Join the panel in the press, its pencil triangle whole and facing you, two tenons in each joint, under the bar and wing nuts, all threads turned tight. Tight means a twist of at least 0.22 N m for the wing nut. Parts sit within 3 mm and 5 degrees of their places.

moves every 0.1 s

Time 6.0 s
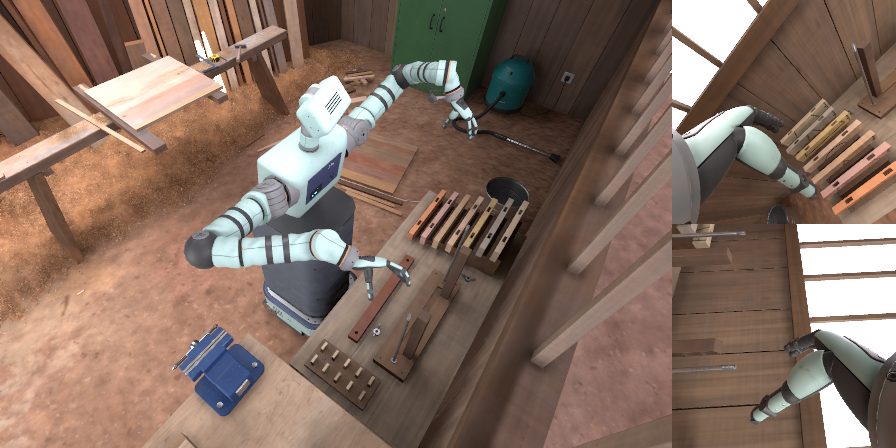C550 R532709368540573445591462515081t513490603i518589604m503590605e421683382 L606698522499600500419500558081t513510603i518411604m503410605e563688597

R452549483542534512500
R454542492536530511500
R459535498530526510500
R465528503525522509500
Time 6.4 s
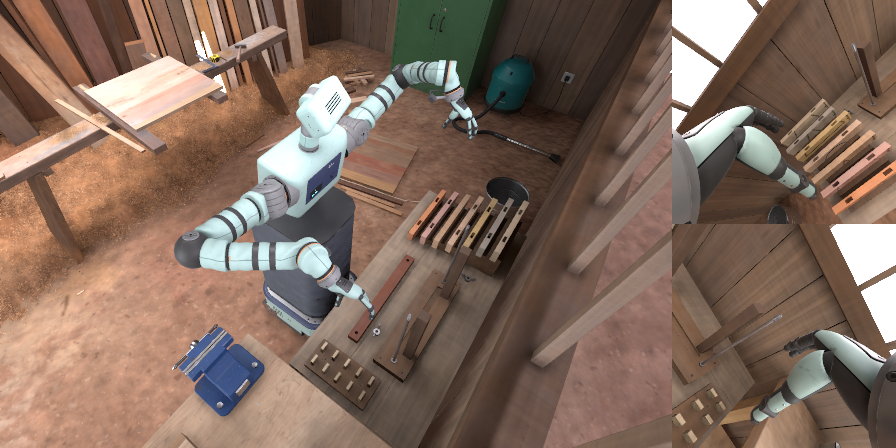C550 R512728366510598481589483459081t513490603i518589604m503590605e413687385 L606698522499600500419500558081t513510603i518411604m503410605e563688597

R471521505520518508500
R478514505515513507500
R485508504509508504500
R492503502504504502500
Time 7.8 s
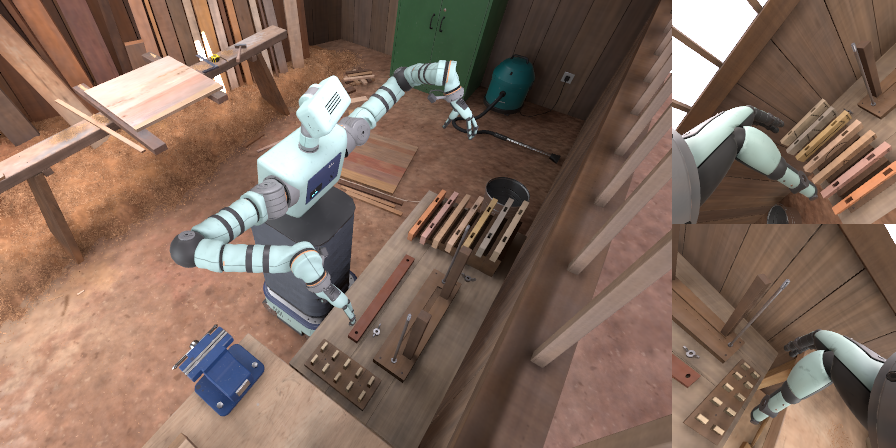C550 R504734369500600500581500442081t513490603i518589604m503590605e410688386 L606698522500600500419500558081t513510603i518411604m503411605e565690596

R505515496t500511501i500489501m500489500 L506515494500500499500t500489501i500511501m500511500e512517496
R509527492i500488501m500488500 L512527489499500499500i500512501m500512500e512519495
R511536490t500513500i500488500m500488500 L516536485499500499500t500487500i500512500m500512500e515526493
R512540488t500512500i500489500m500488500 L518540483499500498500t500488500i500511500m500512500e517531490
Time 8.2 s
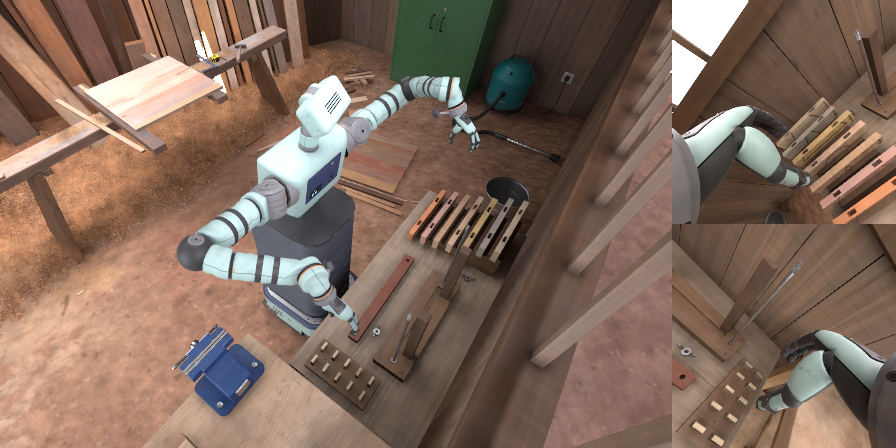C550 R508748365500600500581500442060t513503604i518575606m503576605e415688383 L612711516501600499419501558060t513497605i518425606m504424605e571699594

R513543488t500512500i500489500m500488500 L519542482499500497500t500488500i500511500m500512500
R513543488t500513500i500489500m500488500 L519543482498500498500t500491500i500505500m500503500
R513543487t500512500i500489500m500488500 L519543482498500498500t500499500i500501500m500501500e514541484
R513544487t500510500i500495500m500495500 L520543482499500497500t500498500i500503500m500502500e512542482
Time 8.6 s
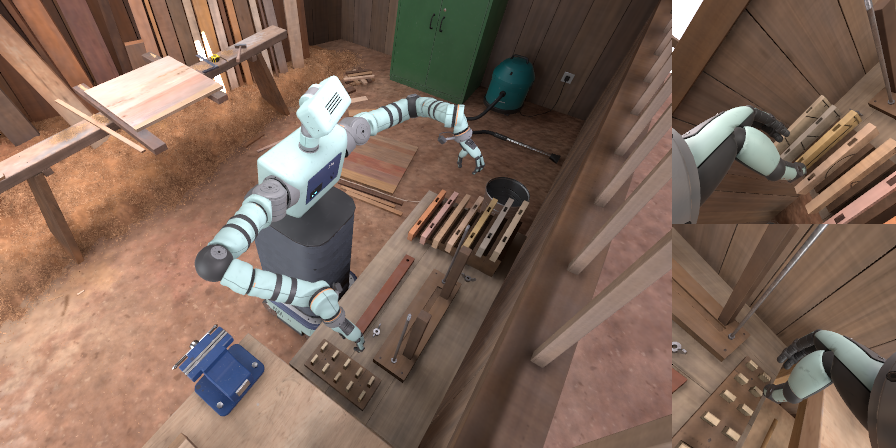C550 R514768359500600500581501442032t513517605i518561606m503561605e427690378 L622731508504600497419505558044t513488605i518432606m504431605e578715588

R513544488t500503500i500494500m500495500 L520543481499500497500t501486498i500511498m500507499e509541481
R512543488t500503500m500496500 L520543482498500498500t500499500i500502500m500502500e506539480
R512541488t500502499i500496499m500498499 L519543482498500498500t500501500m500501500e504538479
R510536491t501514496i500490497m500495498 L519543482499500497500
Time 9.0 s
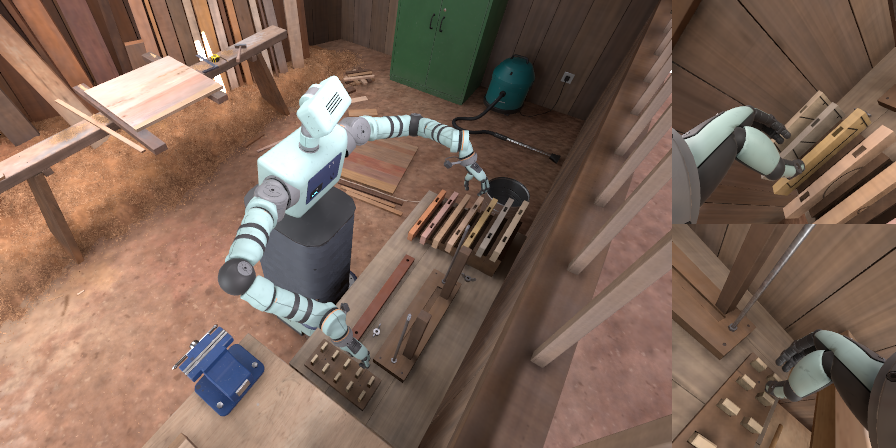C550 R520787354500600501581501442023t513521604i518557605m504557605e440698373 L631751499506600495419508558037t513485604i518436605m504435605e580732580

R506530494t500502500i500497500m500499500 L520544482499500497500
R504524496t501509498i500494499m500496500 L520542484
R502521498t499494502i500505501m500501501 L519540487499499498500
R500520500 L517535493499499498500
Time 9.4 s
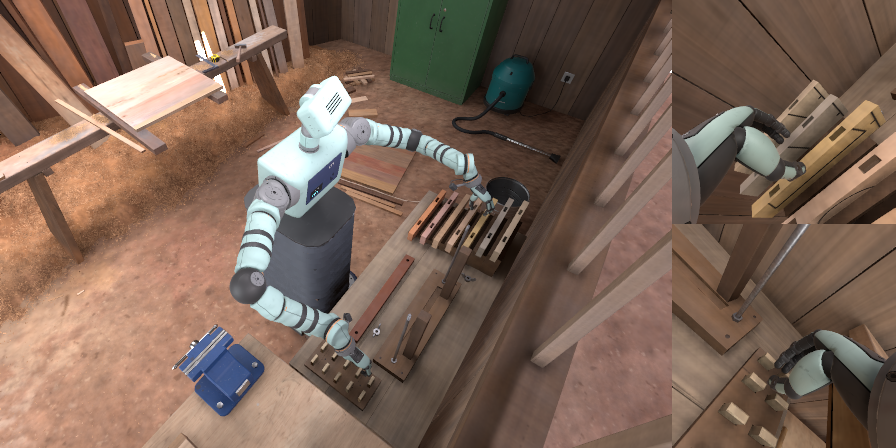C550 R522799352500600500581500442015t513526604i518553605m504555605e445706372 L639769492509599494419510558039t513487604i518435606m504435605e580745571

R499518500i500505501 L515528501
R500513501 L514522507499500499500
R500506501t500499500 L513518511
R499501501 L509512510
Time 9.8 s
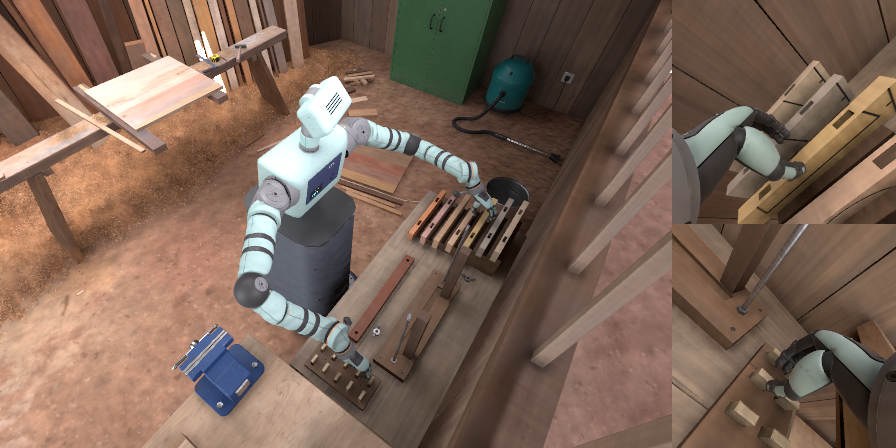C550 R522804352500600500581500442022t512522605i518557605m504556605e447711371 L646779495509599493419512558039t513487604i518435606m504435605e579749569

L504505506
hold
hold
hold
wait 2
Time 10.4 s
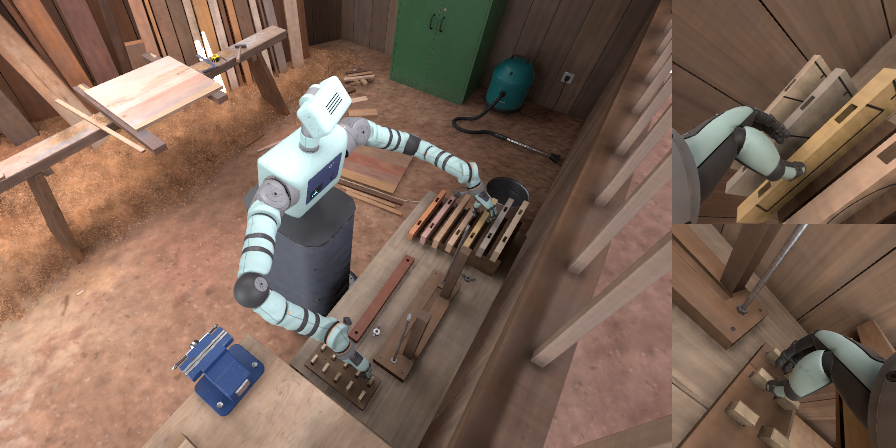C550 R522804352500600500581500442022t512522604i518557605m504556605e447711371 L646780495510599493419512558039t513487604i518435606m504435605e578749570

R499497501 L498497501
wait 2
R499498501 L499498501
hold
L499499501
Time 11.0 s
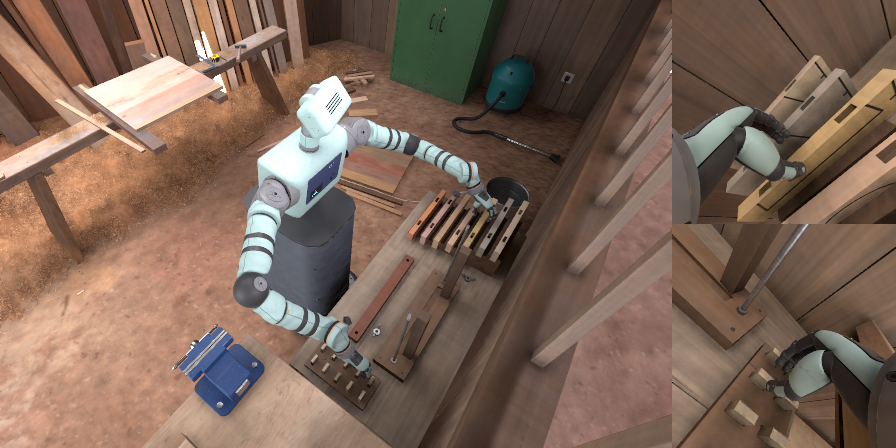C550 R521804352500600500581500442022t512522604i518557605m504556605e447711371 L646780495510599493419512558039t513487604i518435606m504435605e578749570

L500505501
L501512501
L501515501
L500515501
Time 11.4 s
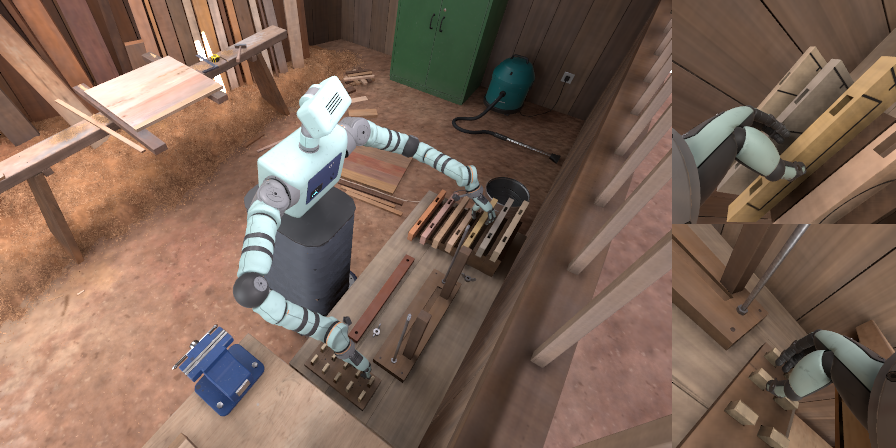C550 R521804352500600500581500442022t512522604i518557605m504556605e447711371 L647786496510599493419512558039t513487604i518435606m504435605e577751569

L499514501
L499513501
L499508501
hold
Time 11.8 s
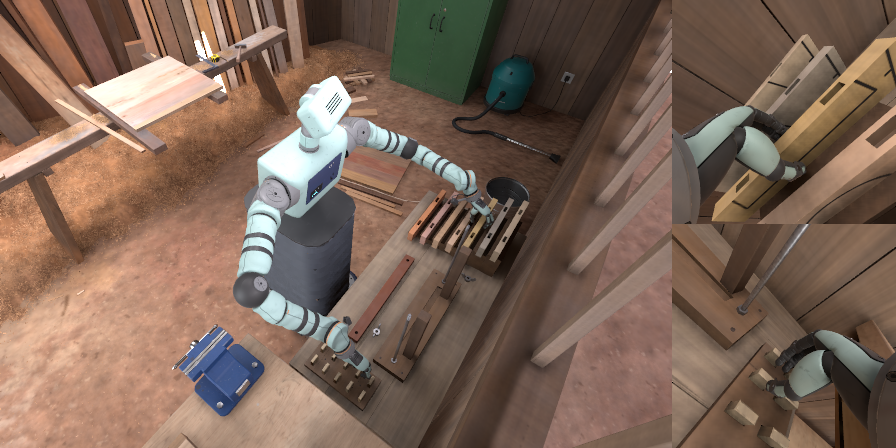C550 R521804352500600500581500442022t512522604i518557605m504556605e446711371 L647791496510599493419512558039t513487604i518435606m504435605e576754569

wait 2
Lt501489500i500504500m500504500
Lt501484501
Lt501484500
Lt501486499
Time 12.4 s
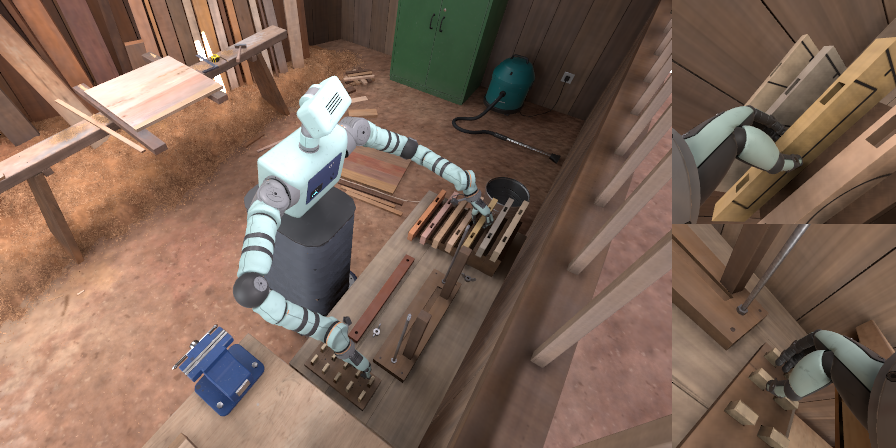C550 R521804352500600500581500442022t512522604i518557605m504556605e447711371 L647791496510599493419512558024t514474605i518438606m504438605e576754569

hold
Lt501488498
Lt502483495i500502499m500502500
Lt502479492i500503499m500503500
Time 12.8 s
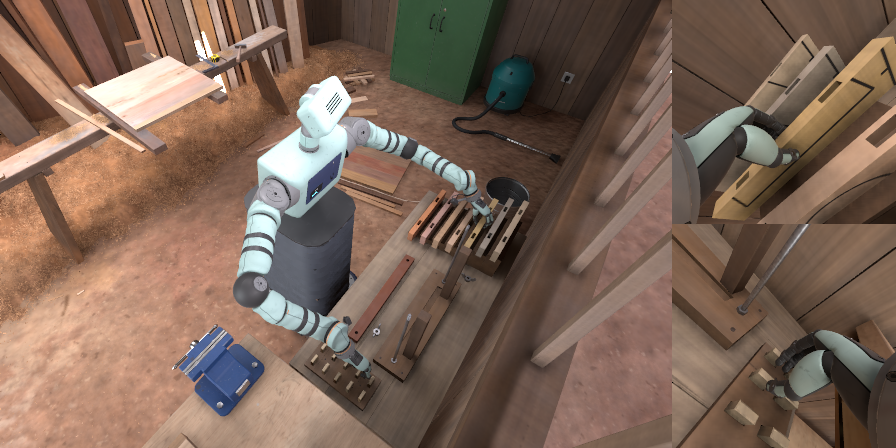C550 R521803352500600500581500442022t512522604i518557605m504556605e447711371 L647791496510599493419512558018t514468605i518437606m504437606e576754569

Lt501482493i500505499m500505499
Lt500484493i500509498m500509498
L499498500t499487494i500511498m500511497
Lt498489495
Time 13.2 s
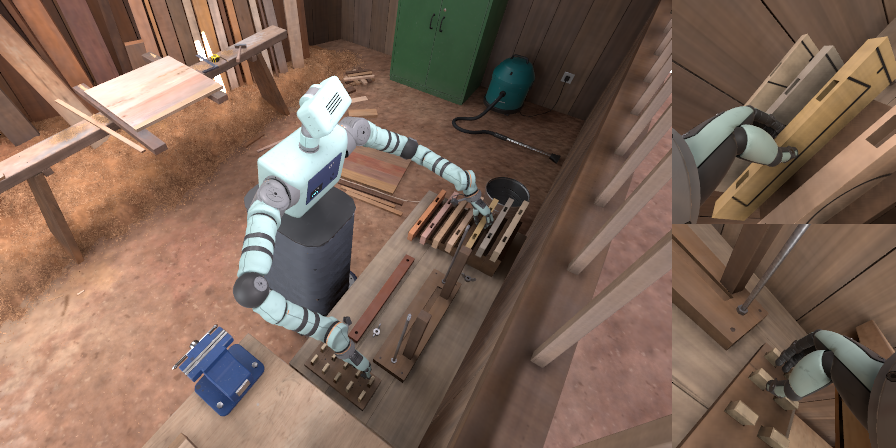C550 R521804352500600500581500442022t512522604i518557605m504556605e447711371 L647791496510599493419512558017t514466604i518436605m503436606e576754569

R499498501 L499497500
R500496501 L499493501
R500495501 L499486501
R500503501 L499475501
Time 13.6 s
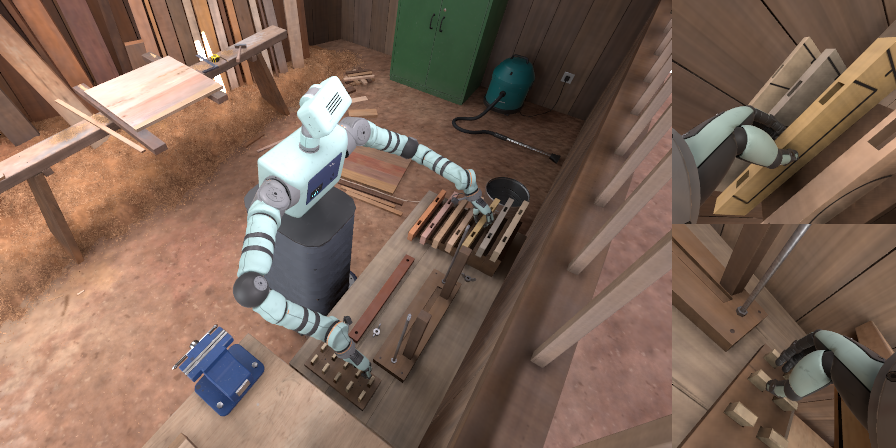C550 R522803352500600500581500442022t512522604i518557605m504556605e446710371 L647789496510599493419512558018t512468605i518439605m503438606e576753569

R499513501 L498468500
R499518501 L492471499
R499517500 L485478498
R499510501 L474488497
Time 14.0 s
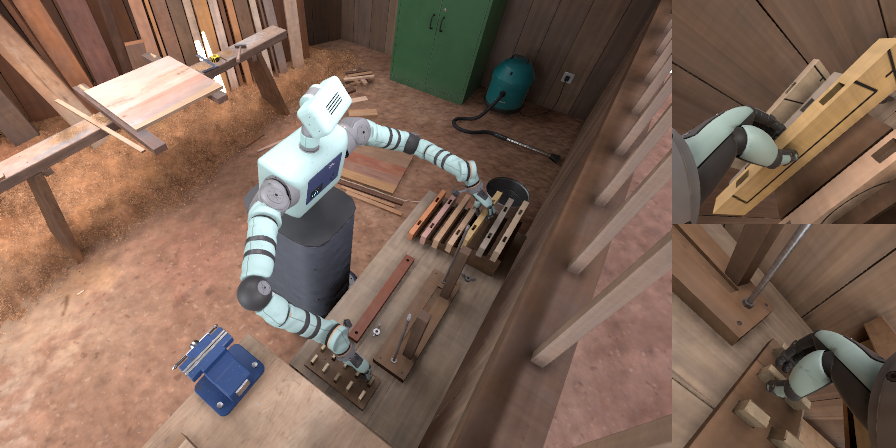C550 R522810352500600500581500442022t512522604i518557605m504556605e448716371 L644778495510599493419512558018t512468605i518439605m503438605e578749571

L464496496
R498499501 L456499495
L453500494e489511508
L459500495
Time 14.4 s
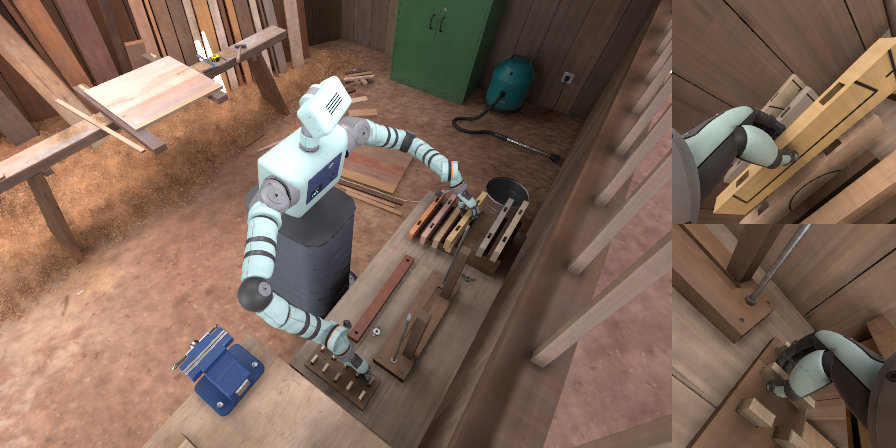C550 R522811352500600500581500442022t512522604i518557605m504556605e448717371 L626777493510599493419512558018t512469605i518439605m503438605e574751577

L470500496
L484499498
L494498499
L498498500
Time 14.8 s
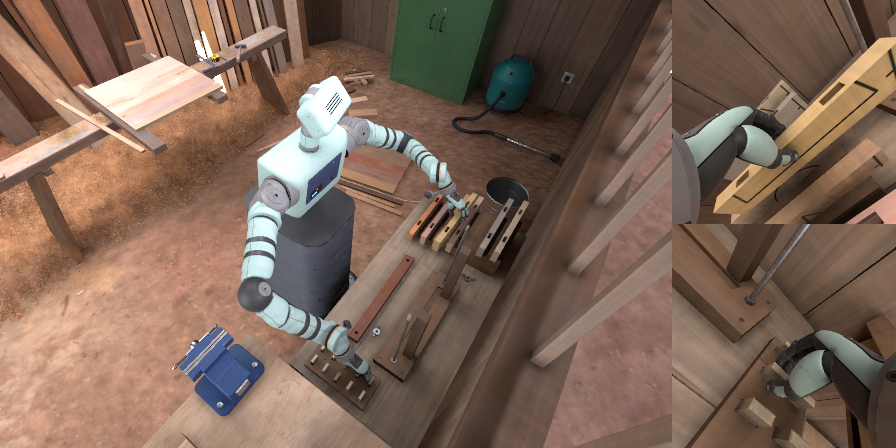C550 R522811352500600500581500442022t512522604i518557605m504556605e448717371 L618778492510599493419512558018t512469605i518439605m503438605e572753578

hold
hold
L491498489
L483498476
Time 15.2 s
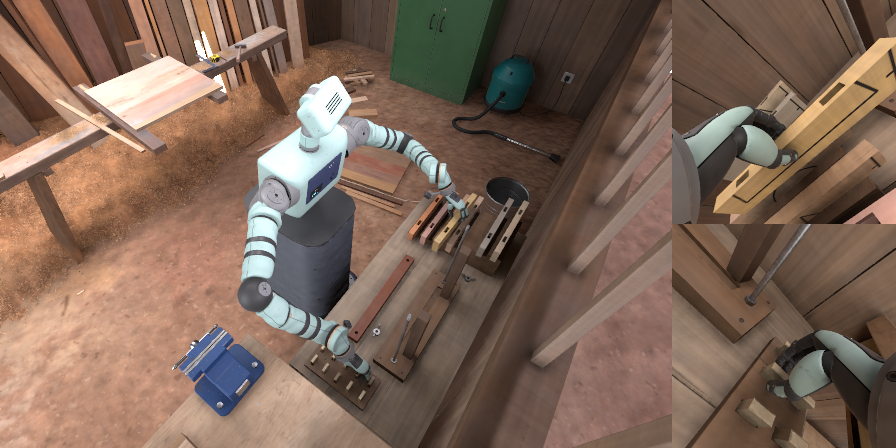C550 R522811353500600500581500442022t512522604i518557605m504556605e448717371 L616778490510599493419512558018t512469605i518439605m503438605e572754576

L476498466
L472497460
L470497457500499500500
L469497456
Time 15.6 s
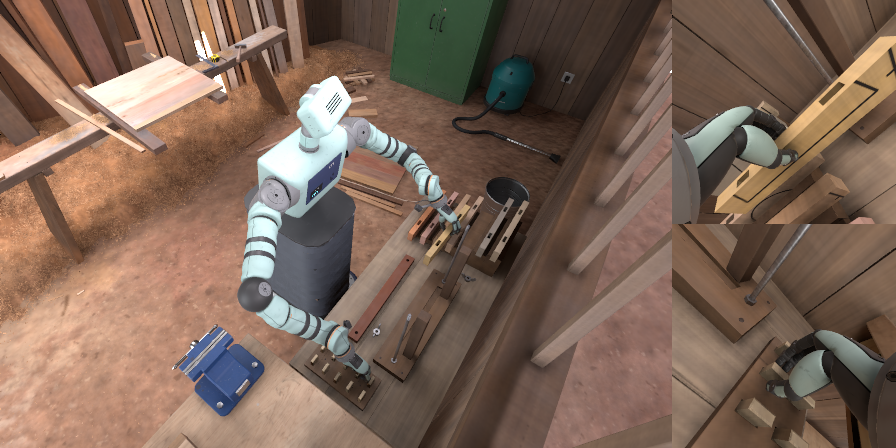C550 R522811352500600500581500442022t512522604i518557605m504556605e448717371 L605778473510599494419512557018t512469605i518439605m503438605e575760560

L468497456
L468498456499500500500
L469498456
R500498501 L470499456
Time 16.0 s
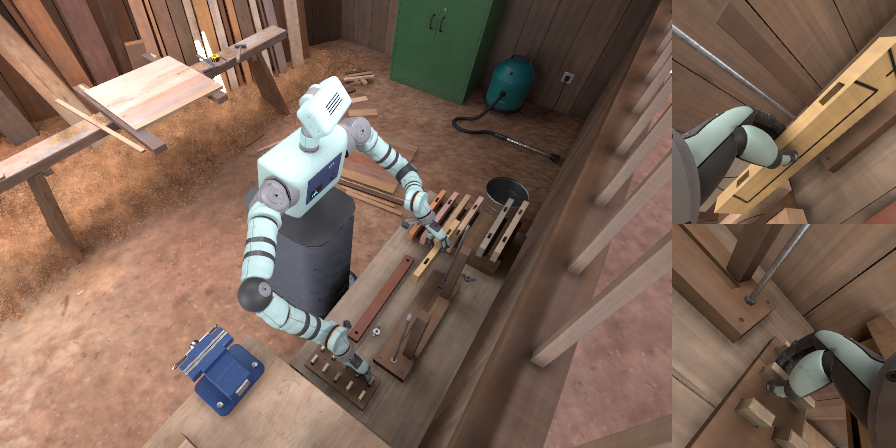C550 R522811352500600500581500442022t512522604i518557605m504556605e448716371 L592778453510599494419512557018t512469605i518439605m503438605e572765538

L471505457500499500500
L473512458
L475517458e488498464
L477521459499500500500e488495466
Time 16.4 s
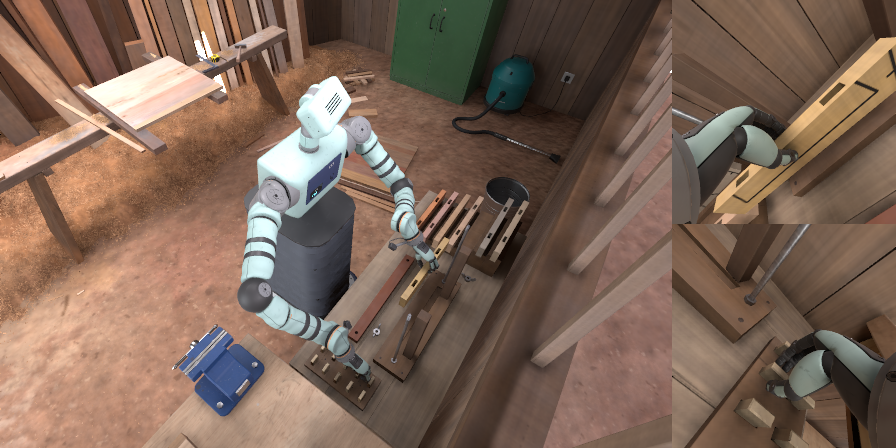C550 R522811352500600500581500442022t512522604i518557605m504556605e448716371 L580783433510599495418511556018t512469605i518439605m503438605e566766519

L478523460e486494466
L479523461e485493466
L483520463499499501500e485490467
L490516467e487487469
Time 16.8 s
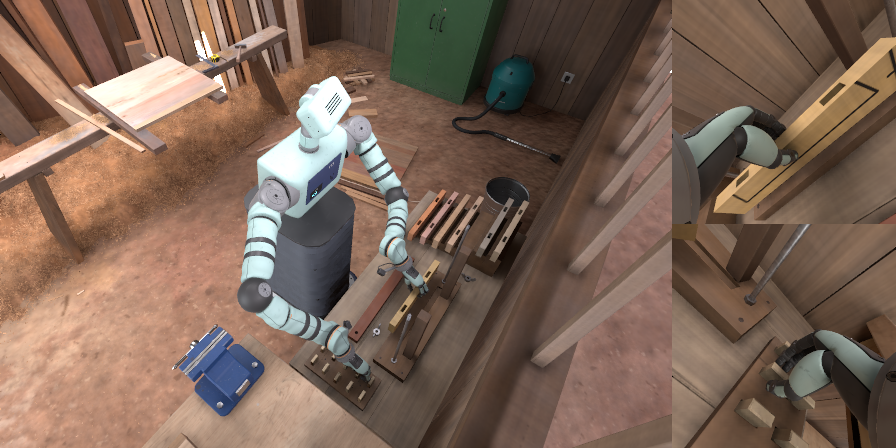C550 R522811352500600500581500442022t512522604i518557605m504556605e448716371 L570794415510599495417511555018t512469605i518439605m503438605e559763504

L503510471499500500500e493482474
L515506476e498480477
L518504483
L516504490
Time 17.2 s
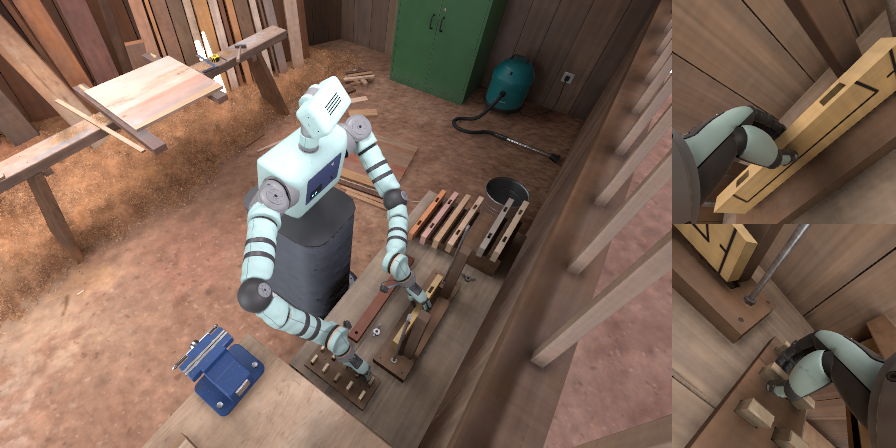C550 R522811352500600500581500442022t512522604i518557605m504556605e448716371 L574799404510599495417511555018t512469605i518439605m503438605e556756494

L509504496
L503505500
L501503502
L501501502
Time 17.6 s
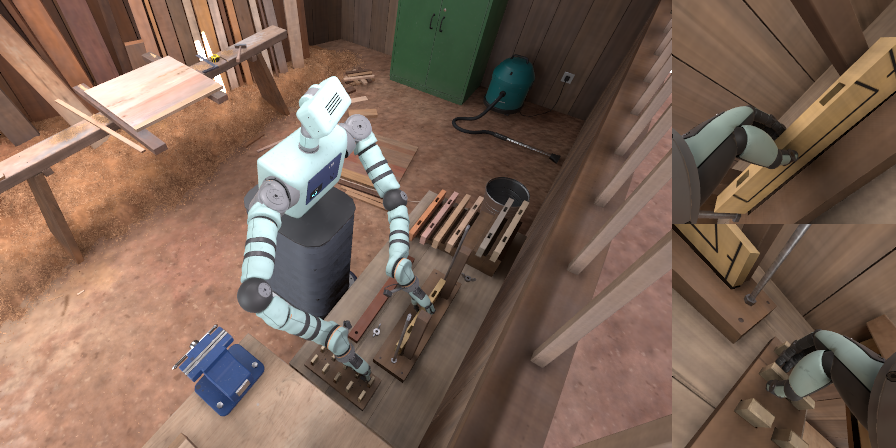C550 R522811352500600500581500442022t512522604i518557605m504556605e448716371 L576801402510599494417511555018t512469605i518439605m503438605e555754493

L500500502
hold
hold
hold
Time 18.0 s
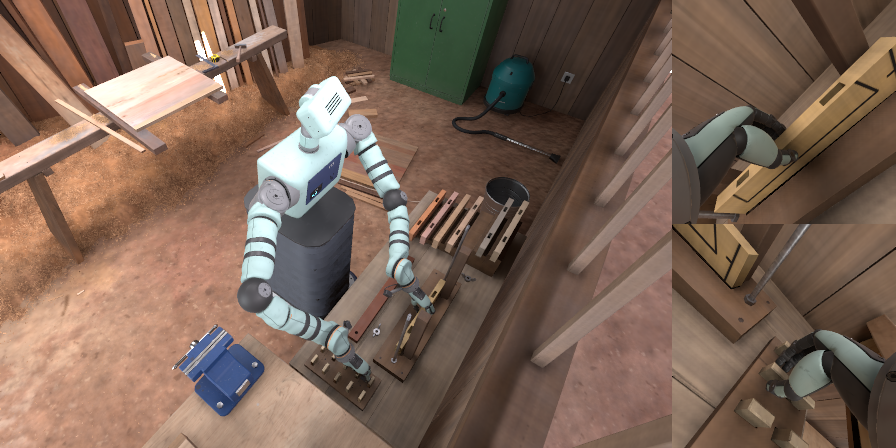C550 R522811352500600500581500442022t512522604i518557605m504556605e448716371 L576802402510599494417511555018t512469605i518439605m503438605e555755493

hold
hold
L500497503
hold
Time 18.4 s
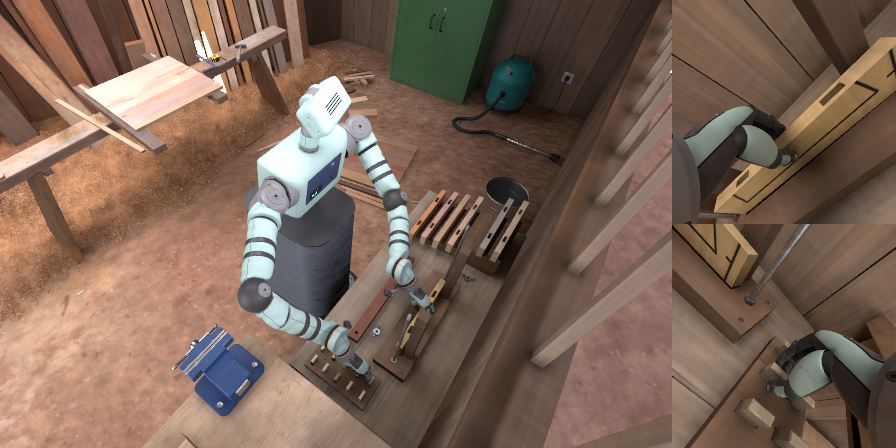C550 R522811352500600500581500442022t512522604i518557605m504556605e448716371 L576802402510599494417512555018t512469605i518439605m503438605e556755493

L500497502
hold
hold
Rt501506500i500494500m500494500
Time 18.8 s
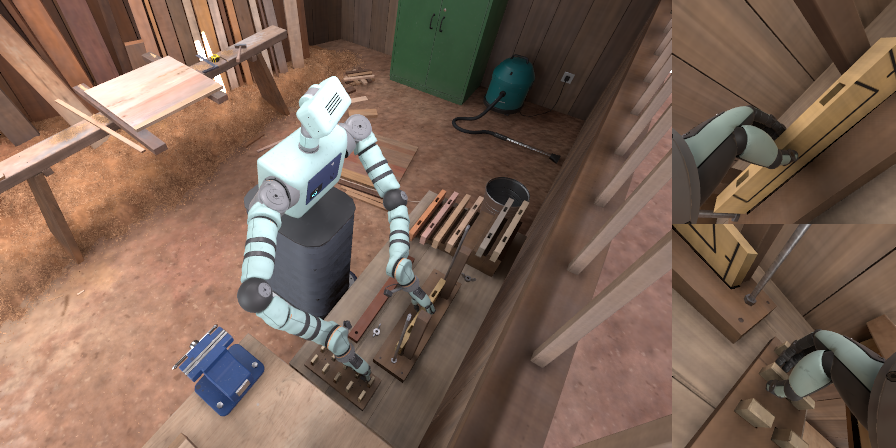C550 R522811352500600500581500442022t512522604i518557605m504556605e448716371 L577802402510599494417511555018t512469605i518439605m503438605e556755493

Rt501509500i500492500m500493500
Rm500493500
hold
hold
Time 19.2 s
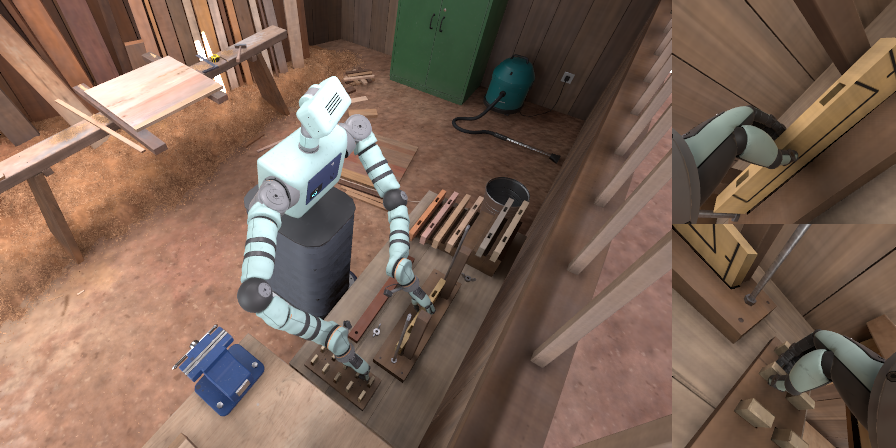C550 R522811352500600500581500442008t513529605i518550606m503550605e448716371 L577802402510599494417511555018t512469605i518439605m503438605e556755493

Rt500503500i500498500
Rt500505499i500497499m500498499
Rt500506498
Rt500507498i500496499m500497500
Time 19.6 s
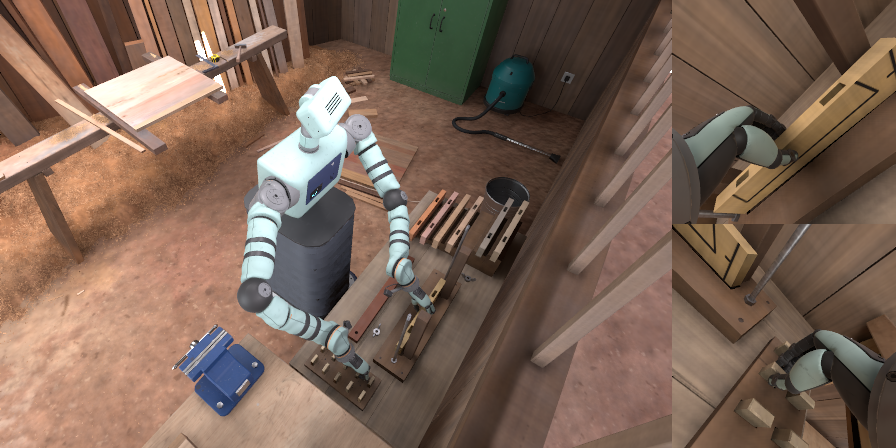C550 R522811352500600500581500442007t513530605i518549605m503549605e448716371 L577802402510599494417511555018t512469605i518439605m503438605e556755493

Rt500508497m500497499
Ri499496498
hold
hold
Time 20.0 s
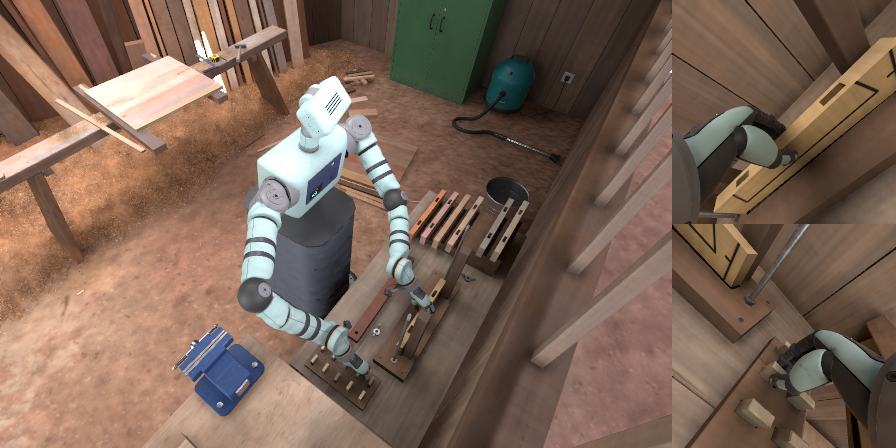C550 R522811352500600500581500442006t513531604i517549605m503549605e448716371 L577802402510599494417511555018t512469605i518439605m503438605e556755493

L501498501500499500500
L502499501
L501499501500499500500
hold
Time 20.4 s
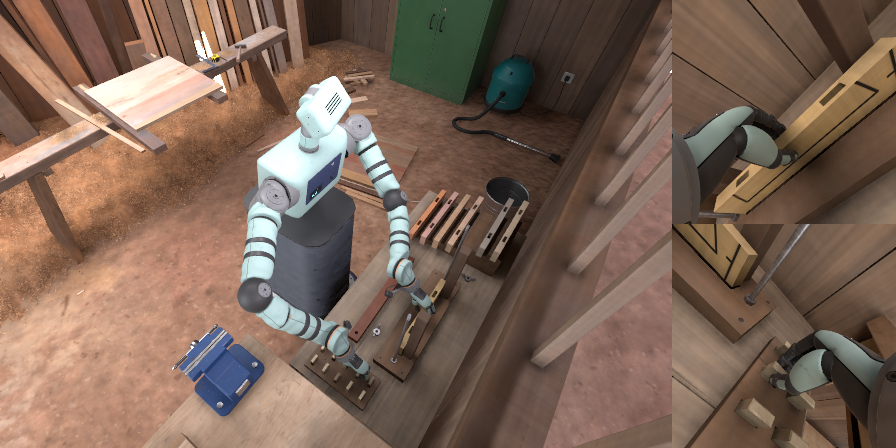C550 R522811352500600500581500442006t513531604i517549605m503549605e448716371 L577803402510599494417511554018t512469605i518439605m503438605e555754493

L499498502
L499498502
L500499502
L500500501
